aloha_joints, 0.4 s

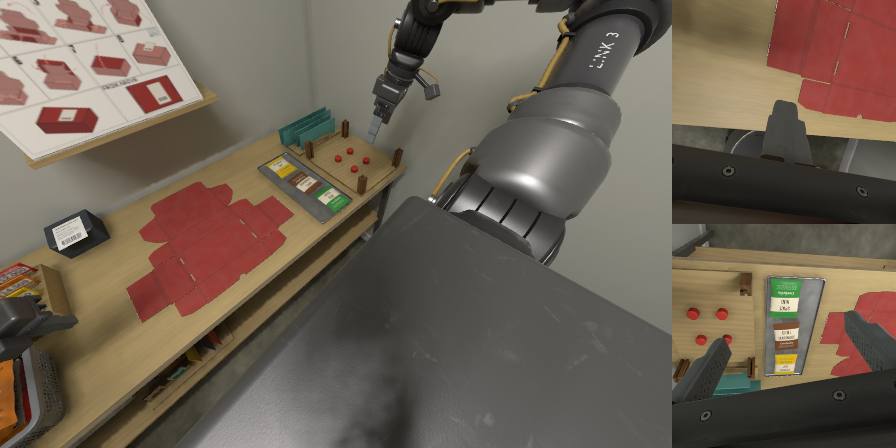R joints 3 116 -4 112 -66 26 104, 382 -550 1196, 17 12 -98, -25 96 8, 110. L joints 108 38 -123 108 -46 0 -24, 567 223 1058, 25 -26 -93, -7 -97 25, 0. Torso joints 846. Base. Head -49 54. Camera 98 -55 1532, 39 -44 -81, -75 -66 0
[1.892, 0.671, -2.140, 1.877, -0.806, -0.003, -0.422, 0.00, 0.060, 2.019, -0.070, 1.961, -1.159, 0.450, 1.820, 1.00, 0.846, 0.000, 0.000, 0.000, -0.848, 0.946]

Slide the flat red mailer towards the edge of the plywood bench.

[1.890, 0.669, -2.141, 1.876, -0.805, -0.004, -0.423, 0.00, 0.345, 1.773, -0.371, 1.955, -1.129, 0.316, 1.384, 1.00, 0.847, 0.000, 0.000, 0.000, -0.848, 0.946]
